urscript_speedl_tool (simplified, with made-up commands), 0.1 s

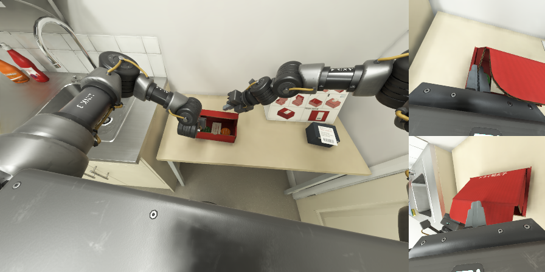R 102 472 464, -51 77 38, 84 54 5, 0. L -36 566 475, 12 64 76, 99 -3 -14, 2. Base. Camera 697, 0 84 54, 100 0 0

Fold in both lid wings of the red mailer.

right: speedl(in_tool([-0.015, -0.011, 0.026, -0.01, -0.02, 0.00]), a=5)
right: rq_move(255)
left: speedl(in_tool([0.000, 0.000, 0.000, 0.00, 0.00, 0.00]), a=5)
left: rq_move(205)
set_base([0.000, 0.000, 0.00])
